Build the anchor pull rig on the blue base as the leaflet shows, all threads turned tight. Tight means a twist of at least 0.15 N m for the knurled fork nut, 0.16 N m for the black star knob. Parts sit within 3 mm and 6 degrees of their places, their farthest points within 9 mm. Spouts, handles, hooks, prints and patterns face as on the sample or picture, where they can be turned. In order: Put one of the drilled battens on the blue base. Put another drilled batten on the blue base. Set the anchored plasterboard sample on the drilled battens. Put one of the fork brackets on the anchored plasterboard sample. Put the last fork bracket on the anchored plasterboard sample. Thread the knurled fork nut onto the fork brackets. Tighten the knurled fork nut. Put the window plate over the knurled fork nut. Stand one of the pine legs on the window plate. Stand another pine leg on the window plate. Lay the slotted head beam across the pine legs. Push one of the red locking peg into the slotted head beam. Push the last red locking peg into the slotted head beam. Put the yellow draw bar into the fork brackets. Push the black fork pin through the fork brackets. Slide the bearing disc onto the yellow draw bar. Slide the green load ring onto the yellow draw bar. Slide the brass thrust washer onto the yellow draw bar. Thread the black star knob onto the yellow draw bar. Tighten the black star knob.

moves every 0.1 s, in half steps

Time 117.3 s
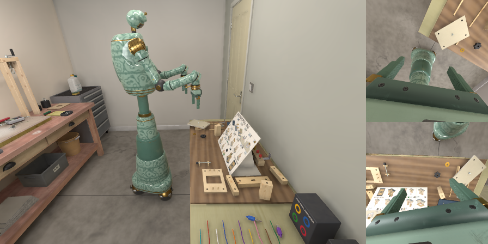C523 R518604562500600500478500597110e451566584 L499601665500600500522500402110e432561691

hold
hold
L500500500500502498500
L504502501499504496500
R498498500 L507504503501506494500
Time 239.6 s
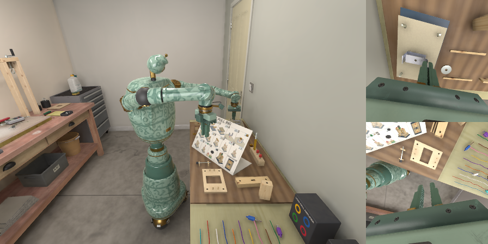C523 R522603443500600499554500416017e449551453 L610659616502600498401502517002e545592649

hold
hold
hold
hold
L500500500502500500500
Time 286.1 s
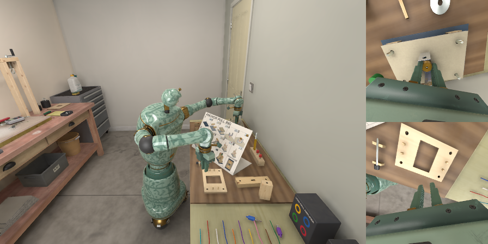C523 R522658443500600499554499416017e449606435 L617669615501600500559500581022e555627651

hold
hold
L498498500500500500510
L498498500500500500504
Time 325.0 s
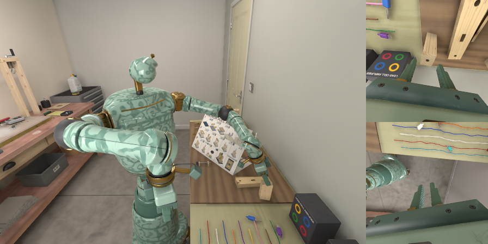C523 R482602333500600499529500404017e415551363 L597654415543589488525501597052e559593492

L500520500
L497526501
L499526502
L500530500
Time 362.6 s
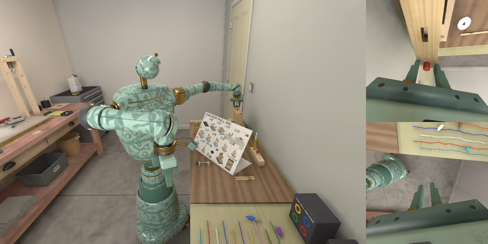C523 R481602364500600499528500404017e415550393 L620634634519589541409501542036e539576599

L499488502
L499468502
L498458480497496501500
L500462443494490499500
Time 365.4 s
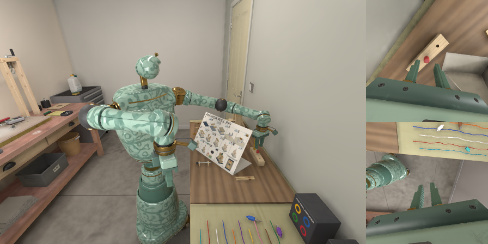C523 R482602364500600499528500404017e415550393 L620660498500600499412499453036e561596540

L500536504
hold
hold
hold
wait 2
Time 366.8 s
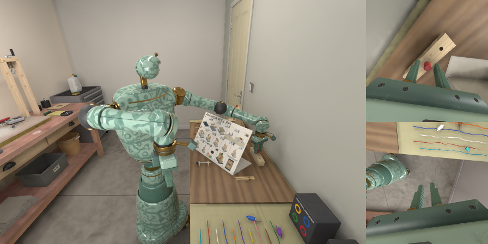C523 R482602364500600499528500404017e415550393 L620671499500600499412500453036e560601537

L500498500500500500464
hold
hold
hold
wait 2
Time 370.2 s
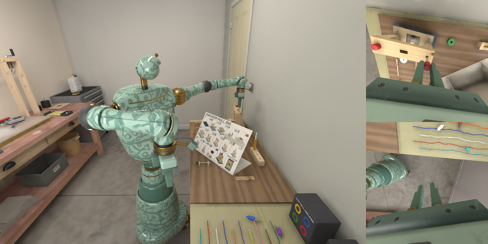C523 R482602363500600499528500404017e415551393 L614622597501600499484499401016e541575596

L498498499
hold
hold
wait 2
L500502500502502501500
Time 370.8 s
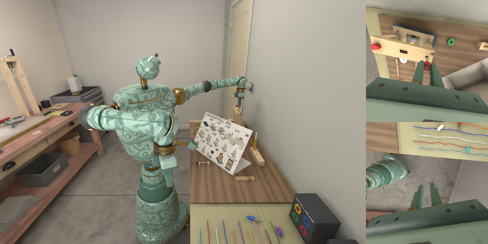C523 R482602364500600499528500404017e415551393 L614622597501600499484499401016e541575596

L500506500
L500508500
L500508500
L498508499
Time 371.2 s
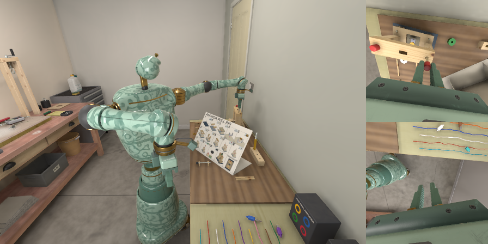C523 R482602364500600499528500404017e415551393 L614624597501600500483500401016e541575596

L498508499
hold
hold
hold
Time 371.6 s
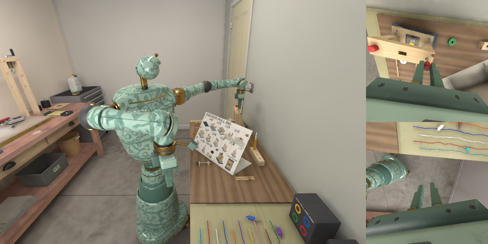C523 R482602364500600499528500404017e415551393 L614625597501600500483500401016e541575596

L499510502
L500522500
L500524500
L498520499
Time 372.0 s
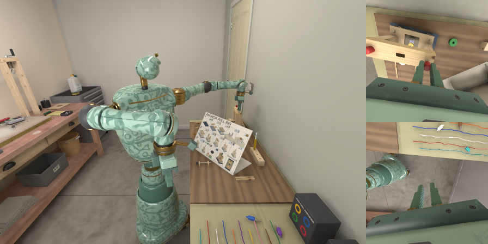C523 R482602364500600499528500404017e415551393 L614630597501600500483500401016e541576596

L497516501
L499512502
L500506500
hold
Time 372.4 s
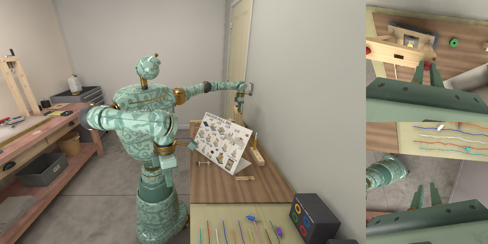C523 R482602364500600499528500404017e415551393 L614632597501600500483500401016e541576596

hold
L500504500
L500508500
L500510500
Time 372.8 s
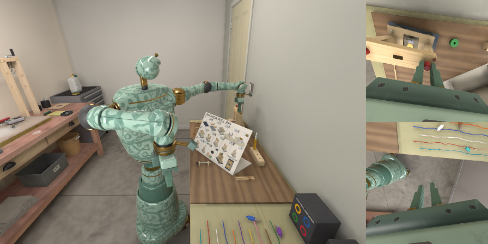C523 R482602364500600499528500404017e415551393 L614633597501600500483500401016e541576596

L500510500
L500508500
L500508500
hold
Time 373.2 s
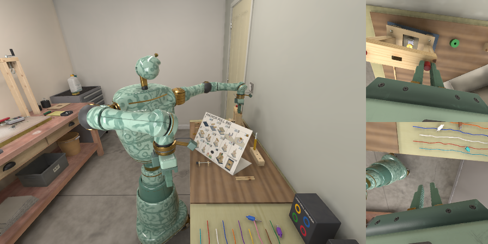C523 R481602363500600499528500404017e415551393 L614635597501600500483500401016e542576596

hold
hold
L500502500500502500514
L500500500
L500498500500500500500
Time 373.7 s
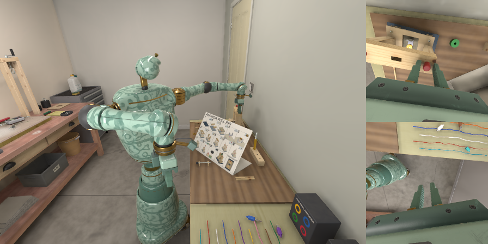C523 R482602364500600499528500404017e415551393 L614635596501600500483500402030e542576596

L497494501
L497476501
L500458496501504498500
L501456468504522498500
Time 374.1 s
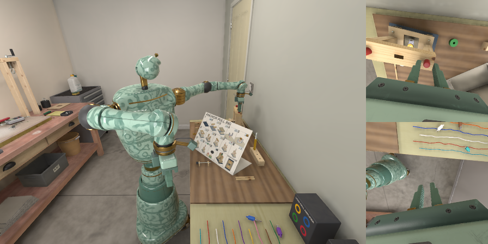C523 R482602364500600499528500404017e415551393 L614630596501600500482500402030e541575596

L504464434509544496500
L506482407515562495500
L508498389518574497500
L508506385520578498500
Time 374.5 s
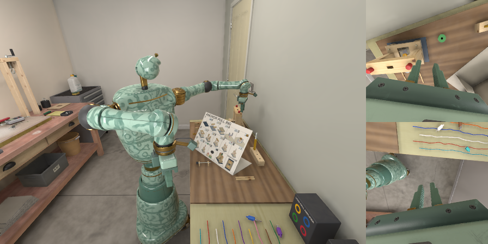C523 R481602364500600499528500404017e415551393 L616625577507599509441511420030e543575594

L509508383522580499500
L508506382522578502500
L507506384523578505500
L508506385525576509500e545510429
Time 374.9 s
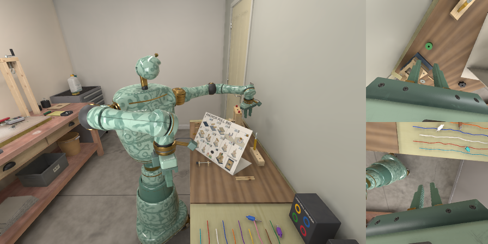C523 R482602364500600499528500404017e415551393 L618627551515597521407520471030e552578583

L508506385527576510500e545504417
L508504382529576511500e541502408
L506506386529574514500e535502402
L508514397526564514500e527492404
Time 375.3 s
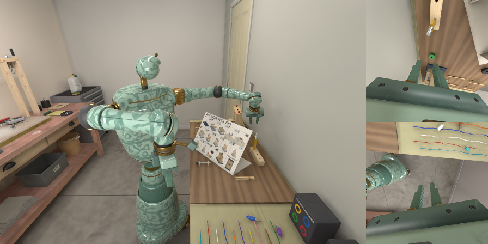C523 R482602363500600499528500404017e415550393 L619628525521592532406511531030e561578563

L505524416523552512500e518488415
L503530454513530506500e510500450
L499536487504510500500e501512487
L499526502e499510497
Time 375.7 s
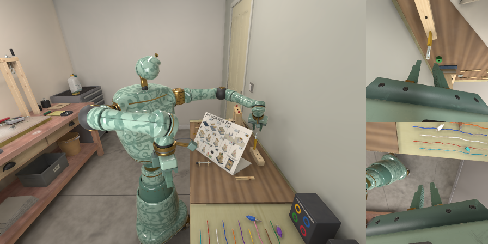C523 R481603363500600500528500404017e415551393 L620635513525589537416501554030e563578551

L501506503
hold
hold
hold
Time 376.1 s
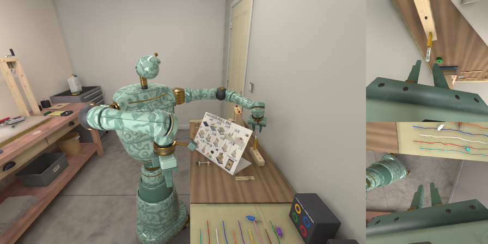C523 R481602363500600500528500404017e415550393 L620636513525590537416501554030e563578550

hold
hold
L499508502499500502500
L499520502
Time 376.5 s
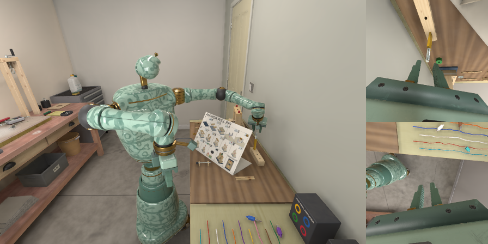C523 R481602363500600499528500404017e415550393 L620638513524590536416501554030e563579550

L499526502
L499530502
L500532500
L500532500
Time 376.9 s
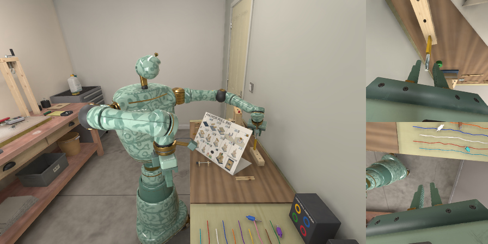C523 R482602364500600499528500404017e415550393 L621644513524590536416501554030e563582550

L500530500
L499526502
L499514502
hold
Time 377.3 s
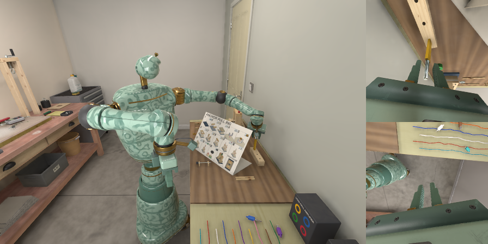C523 R482602363500600499528500404017e415550393 L621649513524590536416501554030e563584549

hold
L497498501499500502470
hold
hold
hold
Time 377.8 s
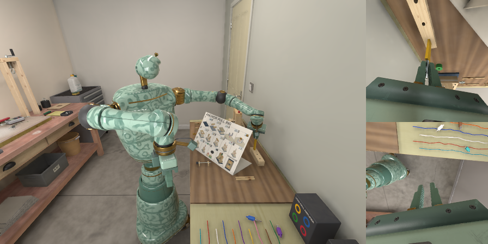C523 R482602363500600499528500404017e415550393 L620649513524590536416500554009e563584549

hold
hold
L500482500
L500462500
L500450500
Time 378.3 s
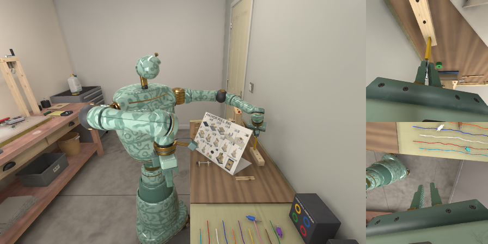C523 R482602363500600499528500404017e415550393 L621645513524590536416500554009e563583549

L498446503499500497500
L500440523500502493500
L501438548500504486500
L502444577499506478500
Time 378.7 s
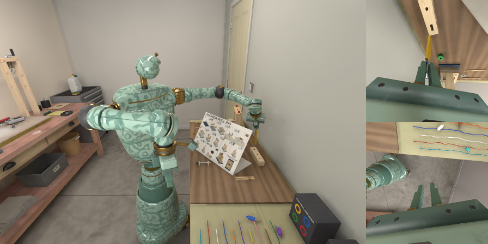C523 R482602363500600500528500404017e415550393 L621631520532588535418508556009e562577558

L500450602500508477500
L499452610502508482500
L498452612503506488500
L498454612504504493500
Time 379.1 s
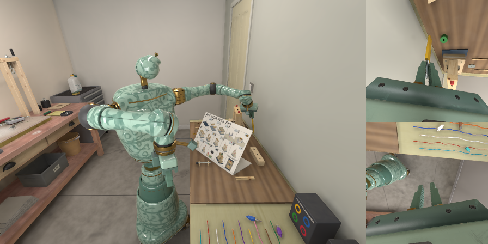C523 R482602364500600500528500404017e415550393 L621621545545583534423517561009e553576581

L497454611507502497500
L496454613507502500500
L496452613507502500500
Re500502500 L496454613507500500500e453490549
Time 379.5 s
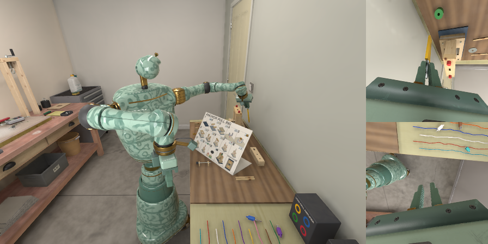C523 R482602364500600500528500404017e415550393 L620612567546581536424515563009e542577596

L496454613506500501500e452476543
L494452612505502503500e452464539
L494452612503502507500e458456530
L492454611499500513500e468448518
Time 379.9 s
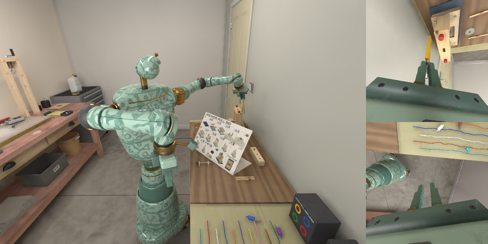C523 R481602364500600499528500404017e415550393 L619601596542582538424509564009e532570604

L493458606494500517500e482456506
L493470595492500521500
L491486579493500522500
L495510546497500512500
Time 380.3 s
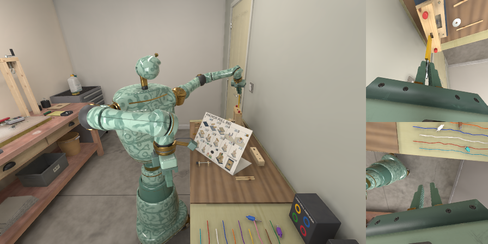C523 R482602364500600499528500404017e415551393 L617597615528590533423501564009e531563603

L498528515
L498520499
L497506498
hold
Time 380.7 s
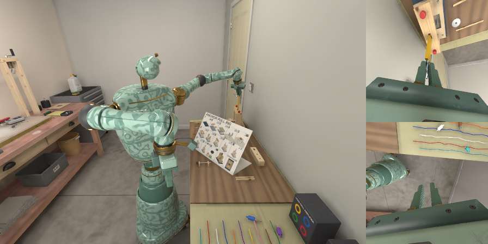C523 R482602364500600499528500404017e415551393 L617601615528590533423501564009e531564604

hold
hold
L498500499
L497502498501502498500
L497504498
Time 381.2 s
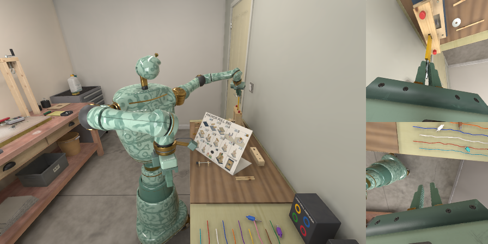C523 R482602364500600499528500404017e415551393 L617601615529590534424501565009e530564604

L497504498
L498504499
L498504499
L498504499
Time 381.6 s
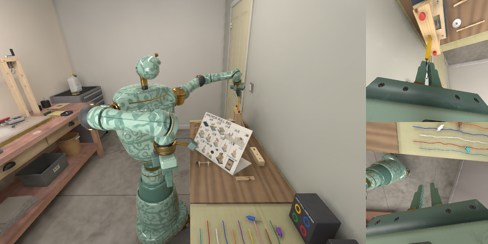C523 R482602364500600499528500404017e415551393 L617603615529590533424501565009e530564605

L499504502
hold
hold
L498498499
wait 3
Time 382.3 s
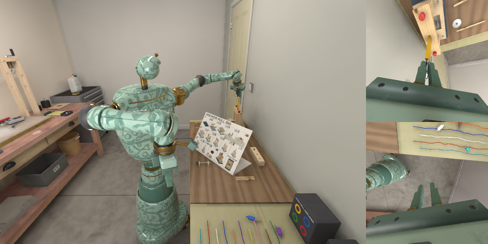C523 R482602364500600499528500404017e415551393 L617604615529590533424501565009e530565605

L497514501
L498532499
L500540500
L500544500
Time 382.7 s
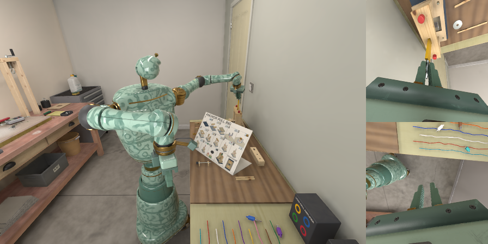C523 R482602364500600499528500404017e415551393 L617610615529590533424501565009e529566605

L498546499
L498546499e498520503
L498546499
L498546499
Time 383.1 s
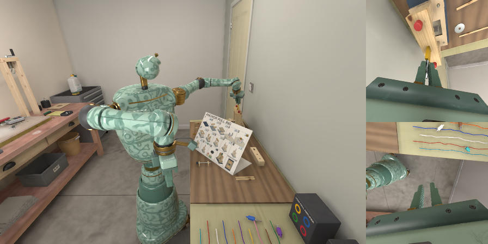C523 R482602364500600499528500404017e415551393 L617621615529590533424501565009e529570606

L498544499
L498540499
L498528499499500497500
L501516498
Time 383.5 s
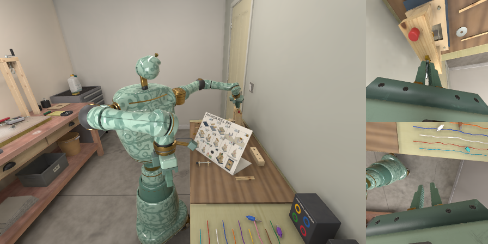C523 R482602364500600499528500404017e415551393 L617630615530589533424502565009e529572606

L500508500
L500506500
L500504500
L500502500
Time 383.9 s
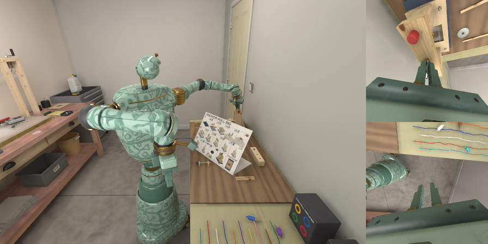C523 R482602364500600499528500404017e415551393 L618632615530589533424502565009e530572606

hold
L500504500
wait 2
L497502501
hold
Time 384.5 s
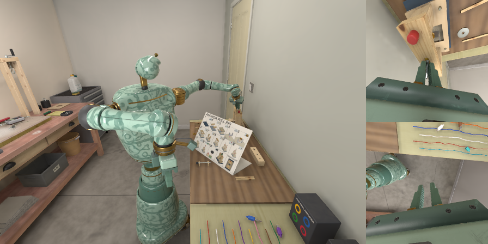C523 R481602364500600499528500404017e415551393 L617632615531589533424502565009e529572606

hold
L494502501
hold
L494502501
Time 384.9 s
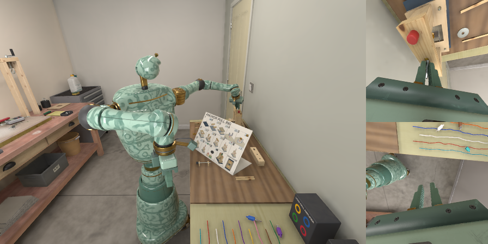C523 R481602363500600499528500404017e415551393 L617632615531589533424502565009e529572606

hold
L494502501
hold
L497502501501500503500
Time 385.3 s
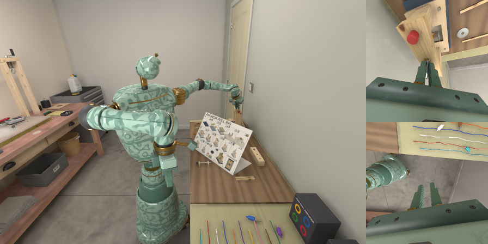C523 R482602363500600499528500404017e415551393 L617632615531589533424502565009e529572607

L497502501500500504500
L497504501
hold
L497506501501500503500
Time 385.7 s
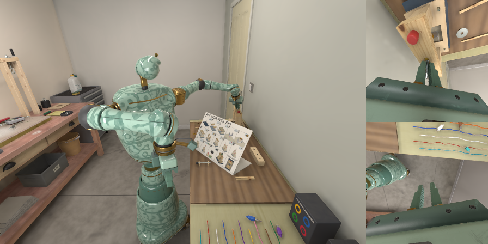C523 R481602363500600499528500404017e415551393 L617632615530589533424502565009e529572606

L499506502
L500508500
hold
L502508501
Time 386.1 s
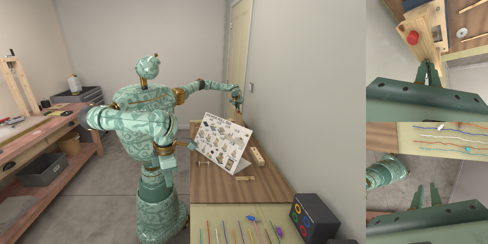C523 R481602363500600499528500404017e415551393 L617632615529589534424501565009e530572606

hold
L502508501498500499500
hold
hold
L499506502
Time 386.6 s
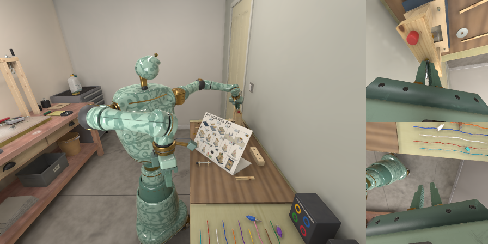C523 R481602363500600500528500404017e415551393 L617632615530589534424501565009e530572606

L499502502
L499504502
L499506502499500502500
L500506500
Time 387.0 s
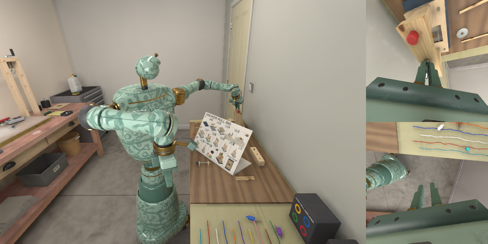C523 R481602363500600499528500404017e415551393 L617632615530589533424501565009e530572606

L500506500500500504500
L503506499
L503506499500500500500
L503504499499500497500
